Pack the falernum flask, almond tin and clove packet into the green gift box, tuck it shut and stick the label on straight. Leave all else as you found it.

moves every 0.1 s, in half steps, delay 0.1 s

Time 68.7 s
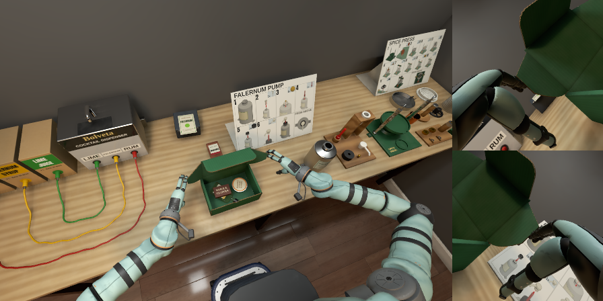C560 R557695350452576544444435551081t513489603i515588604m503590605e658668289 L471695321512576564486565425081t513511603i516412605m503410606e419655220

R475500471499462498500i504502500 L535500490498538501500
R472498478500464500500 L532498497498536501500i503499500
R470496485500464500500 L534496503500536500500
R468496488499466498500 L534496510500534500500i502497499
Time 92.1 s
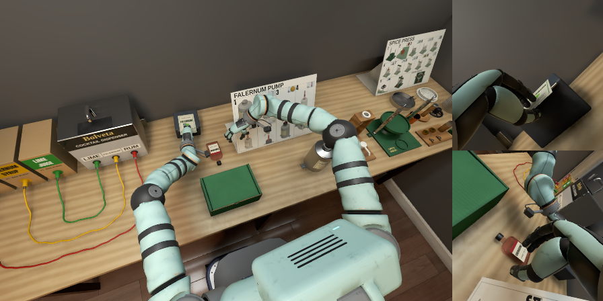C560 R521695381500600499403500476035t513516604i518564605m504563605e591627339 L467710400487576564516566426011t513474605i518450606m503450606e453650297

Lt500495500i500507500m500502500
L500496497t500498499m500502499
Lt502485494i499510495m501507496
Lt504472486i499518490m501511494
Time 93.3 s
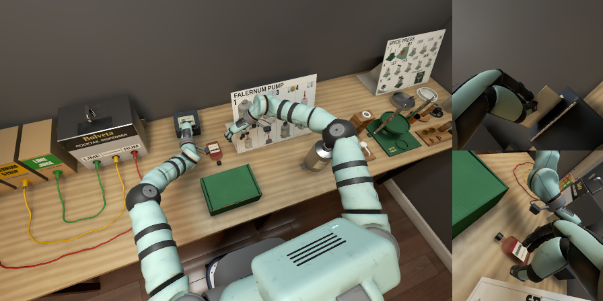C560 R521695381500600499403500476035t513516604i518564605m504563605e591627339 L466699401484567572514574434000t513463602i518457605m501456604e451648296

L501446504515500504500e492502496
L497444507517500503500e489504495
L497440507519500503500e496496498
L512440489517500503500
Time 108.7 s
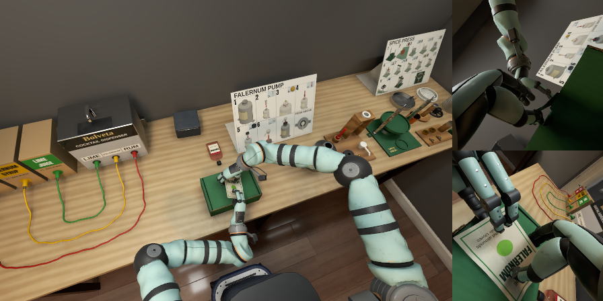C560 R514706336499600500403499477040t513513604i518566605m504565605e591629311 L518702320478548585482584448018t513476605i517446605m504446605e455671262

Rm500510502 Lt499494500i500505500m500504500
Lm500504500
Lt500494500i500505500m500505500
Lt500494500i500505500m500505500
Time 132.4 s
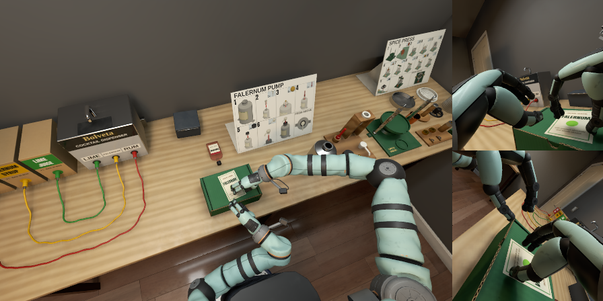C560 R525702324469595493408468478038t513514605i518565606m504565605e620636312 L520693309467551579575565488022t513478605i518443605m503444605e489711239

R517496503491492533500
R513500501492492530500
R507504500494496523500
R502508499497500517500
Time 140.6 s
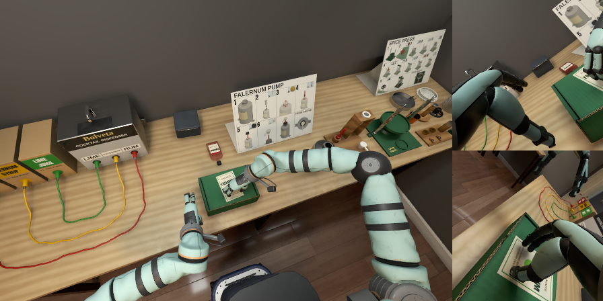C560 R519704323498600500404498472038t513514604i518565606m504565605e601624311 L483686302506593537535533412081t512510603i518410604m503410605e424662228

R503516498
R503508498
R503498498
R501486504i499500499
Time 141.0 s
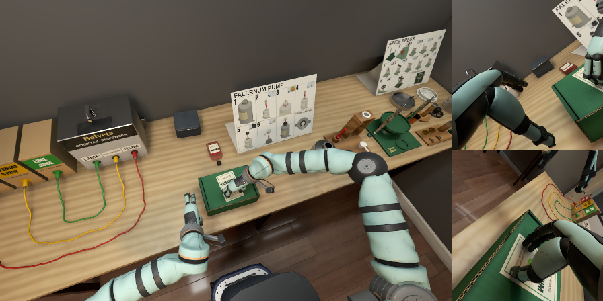C560 R518706323499600501404499472038t512514604i518565606m504564605e599625311 L483685301506593537535533412081t512510603i518410604m503410605e424661228

R488484532
R477490555
R483506539
R495516511i500500501
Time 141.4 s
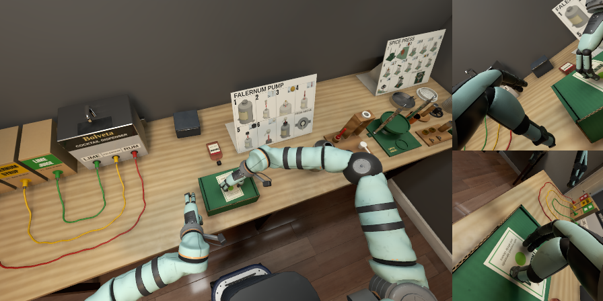C560 R515705331500600500404500472038t513514604i517564605m504565605e595629312 L483685302506593537535533412081t512510603i518410604m503410605e424661228

R502512499
R504506499
R504496499i501500500
R501486504
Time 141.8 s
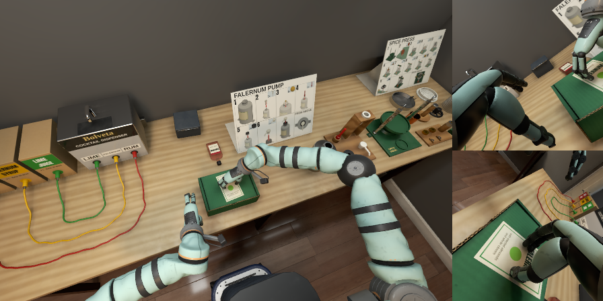C560 R515706332499600501404500472038t513514604i517565606m504564605e595630312 L483685301506593537535533412081t512510603i518410604m503410605e424662228

R488484532
R477492555
R483506539
R495514511
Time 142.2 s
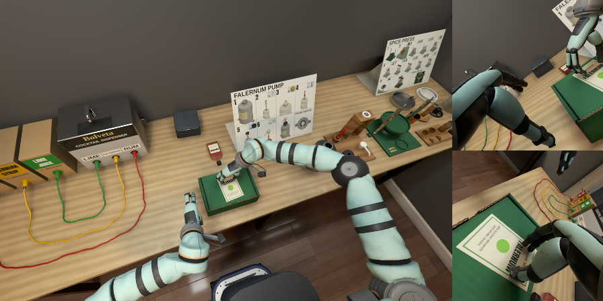C560 R511704340500600500404500472038t513514604i518565605m504565605e589634311 L483685302506593537535533412081t512510603i518410604m503410605e424661228

R502510499
R504508499
hold
hold
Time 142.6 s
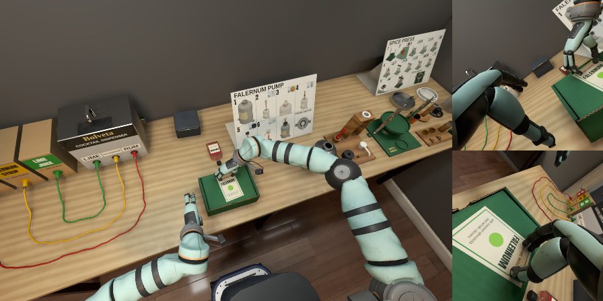C560 R511705341499600501404500472037t512514604i518565605m504564605e589635311 L483685301506593537535533412081t512510603i518410604m503410605e424661228

Rm499501501
Ri499500500
Rt500499501 L504498502
L503498505
hold
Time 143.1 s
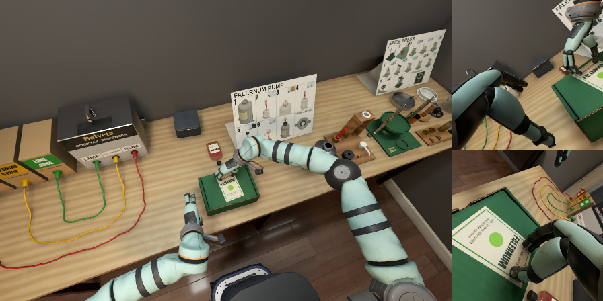C560 R511705341499600501404500472037t512514604i518565605m503564605e589635311 L484685302506593537535533412081t512510603i518410604m503410605e424662228

Rm500502501
Ri501500500 L503498500
hold
R503510498
R503506498t500496500i500502500m500505501
R506484498t500489500i500508500m500512501
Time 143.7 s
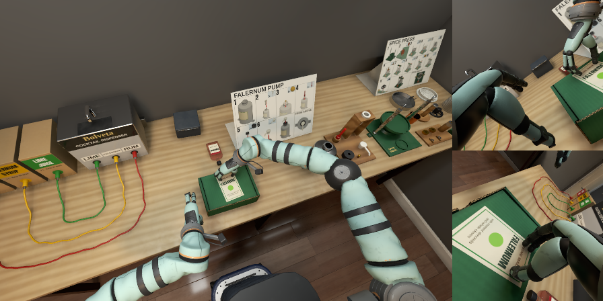C560 R511705341500600501404500472037t513515605i518565605m503564605e588635311 L484685302506593537535533412081t512510603i518410604m503410605e424662229

R515458497498502501500t501481499i500513500m500520500
R544442494500510503500t500481499i500517500m500519499
R575442489499518506500t500483498i500517499m500516499
R593448486499522506500t500490499m500508500
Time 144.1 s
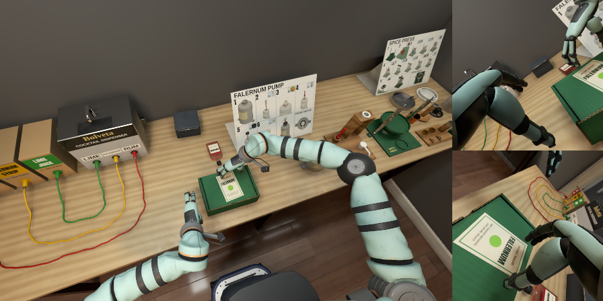C560 R517697341499600501403499478074t513496604i518580606m503584605e595628311 L483686303507593537535533412081t512510603i518410604m503410605e424662229

R601456488497522507500i500506499
R600462489497522507500
R594464491499522506500
R576470491498518504500
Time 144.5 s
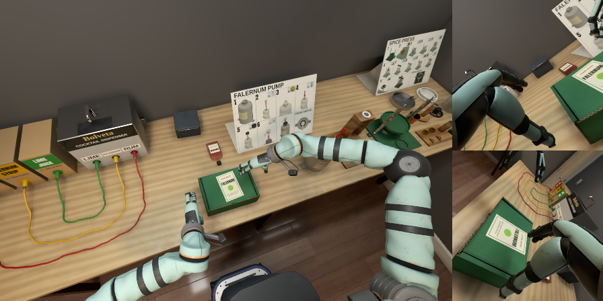C560 R541687338493600502400493497081t513489603i518589604m503590605e624615306 L484685302506593537535533412081t512510603i518410604m503410605e424662228

R555478491497512502500
R530486494498506501500
hold
hold
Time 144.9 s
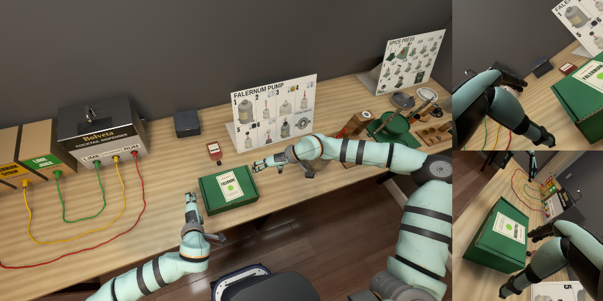C560 R548684337491600501400491503081t513489603i518589604m503590606e631613302 L484685302506593537535533412081t512510603i518410604m503410605e424662229

hold
hold
hold
R504496499
hold
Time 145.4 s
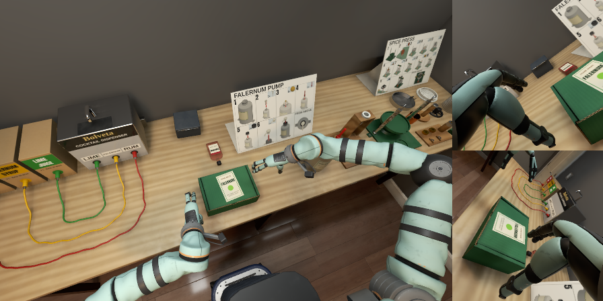C560 R548684337491600501400491503081t513489603i518589604m503590606e631613302 L484686302506593537535533412081t512510603i518410604m503410605e424662229

hold
hold
hold
hold
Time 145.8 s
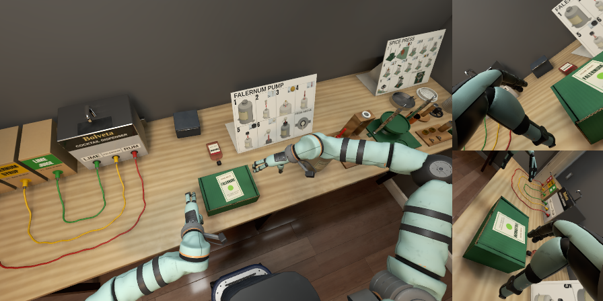C560 R549684338491600501400491503081t513489603i518589604m503590606e631613302 L484686302506593537535533412081t512510603i518410604m503410605e424662229

hold
hold
hold
hold
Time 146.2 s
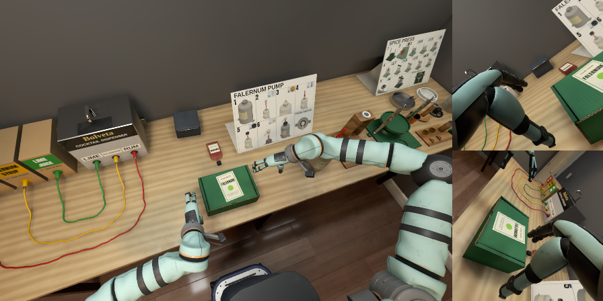C560 R549684338491600501400491503081t513489603i518589604m503590606e631613302 L484686302506593537535533412081t512510603i518410604m503410605e424662229

hold
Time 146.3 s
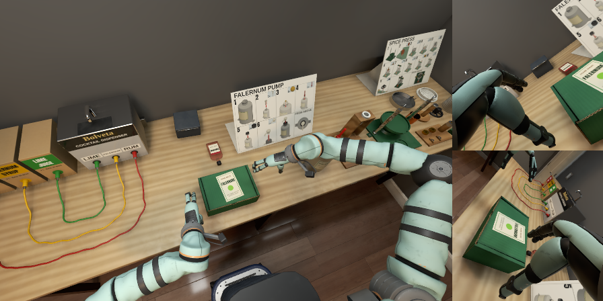C560 R549684338491600501400491503081t513489603i518589604m503590606e631613302 L484686302506593537535533412081t512510603i518410604m503410605e424662229

hold
hold
hold
hold
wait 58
done
